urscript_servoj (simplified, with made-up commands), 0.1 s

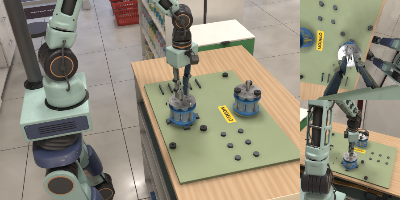R joints -15 20 -19 120 10 43 50, 433 -15 143, -1 1 -100, -88 -48 1, 25. Torso joints 438. Base. Camera 148 -1032 832, 13 82 -56, 98 -20 -7
servoj([-0.2538, 0.3456, -0.3393, 2.0886, 0.1763, 0.7440, 0.8761])
rq_move(208)
set_torso([0.438])
set_base([0.000, 0.000, 0.0000])

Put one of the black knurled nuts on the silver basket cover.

servoj([-0.2637, 0.3121, -0.3485, 2.0738, 0.1565, 0.7901, 0.8931])
